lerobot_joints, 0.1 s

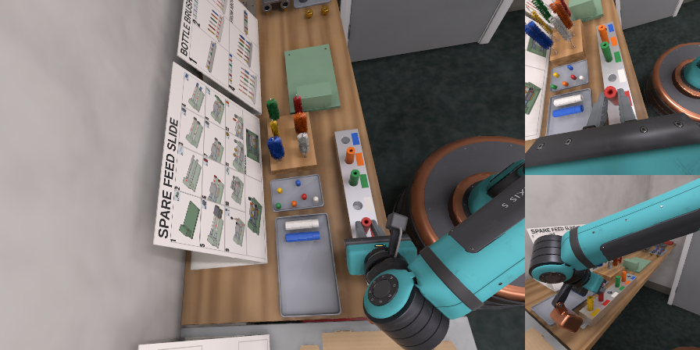R joints -17 0 114 -38 93 -51, 562 8 96, -18 -69 -70, -97 26 -1, 19. Camera 709 144 731, 3 -46 -89, -94 29 -18
{"j1.pos": -16.6, "j2.pos": -0.4, "j3.pos": 114.1, "j4.pos": -37.6, "j5.pos": 92.8, "j6.pos": -51.0, "grip.pos": 17}

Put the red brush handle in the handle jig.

{"j1.pos": -16.6, "j2.pos": -0.2, "j3.pos": 114.7, "j4.pos": -37.5, "j5.pos": 92.1, "j6.pos": -50.5, "grip.pos": 0}
